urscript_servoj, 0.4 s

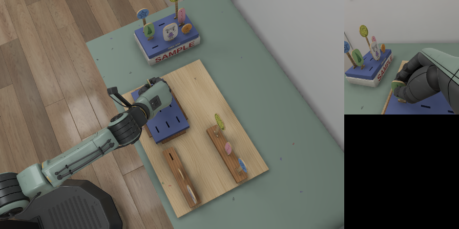R joints -3 9 86 36 -51 10, 666 185 904, 7 67 -74, 100 -7 4, 1, tips 20 44 149, 31 64 150, 8 64 150, -13 50 71. Torso joints 741. Camera 543 -293 1846, 14 35 -93, 88 -47 -4
servoj([-0.0589, 0.1654, 1.5021, 0.6213, -0.8910, 0.1711])
rq_move(254)
set_thumb([0.020, 0.044, 0.149])
set_index([0.031, 0.064, 0.150])
set_middle([0.008, 0.064, 0.150])
set_ring([-0.013, 0.050, 0.071])
set_torso([0.741])

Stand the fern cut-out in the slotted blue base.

servoj([-0.0594, 0.1652, 1.5008, 0.6209, -0.8901, 0.1708])
rq_move(247)
set_thumb([0.020, 0.042, 0.149])
set_index([0.032, 0.066, 0.150])
set_middle([0.008, 0.066, 0.150])
